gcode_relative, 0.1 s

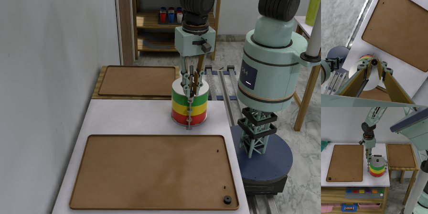R 582 236 194, 0 1 -100, 100 -6 0, 23. Base. Camera 1088 1148 867, -31 -75 -59, -92 38 0

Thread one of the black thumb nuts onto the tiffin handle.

G91 G1 X0.3 Y-0.7 Z0.0 A0.0 B0.0 C0.0 S12.1
